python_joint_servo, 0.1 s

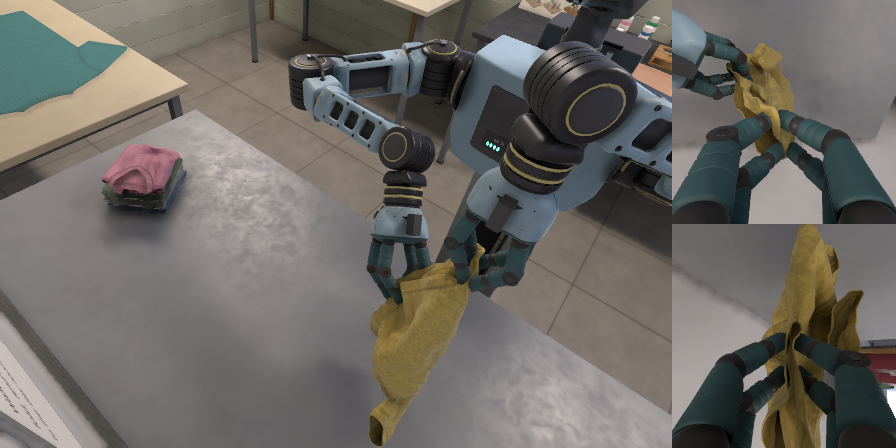R joints 85 41 -80 118 -122 62 119, 522 -11 246, 58 45 -68, -74 65 -20, 0, tips 19 -3 131, 19 13 131, -19 14 131, -19 -1 132. L joints 123 15 -95 63 -70 103 138, 531 77 401, 14 2 -99, 2 100 2, 0, tips 19 -2 128, 19 -10 133, -19 -4 131, -19 9 130. Torso joints 679. Base. Camera 883 108 787, -56 -38 -74, -64 77 9
right.servo_j([1.478, 0.721, -1.388, 2.060, -2.124, 1.078, 2.069])
right.gripper.move(0.000)
right.move_thumb(0.019, -0.003, 0.131)
right.move_index(0.019, 0.013, 0.131)
right.move_middle(-0.019, 0.014, 0.131)
right.move_ring(-0.019, -0.001, 0.132)
left.servo_j([2.147, 0.262, -1.651, 1.102, -1.222, 1.800, 2.409])
left.gripper.move(0.000)
left.move_thumb(0.019, -0.002, 0.128)
left.move_index(0.019, -0.010, 0.133)
left.move_middle(-0.019, -0.004, 0.131)
left.move_ring(-0.019, 0.009, 0.130)
torso.move(0.679)
base.move(0.000, 0.000, 0.000)

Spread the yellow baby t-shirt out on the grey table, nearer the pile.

right.servo_j([1.435, 0.698, -1.400, 2.089, -2.266, 1.067, 2.203])
right.move_thumb(0.019, 0.034, 0.096)
right.move_index(0.019, -0.038, 0.077)
right.move_middle(-0.019, -0.038, 0.076)
right.move_ring(-0.019, 0.046, 0.070)
left.servo_j([2.156, 0.256, -1.662, 1.104, -1.221, 1.795, 2.523])
left.move_thumb(0.018, -0.035, 0.097)
left.move_index(0.019, 0.042, 0.072)
left.move_middle(-0.019, 0.043, 0.073)
left.move_ring(-0.019, -0.039, 0.077)
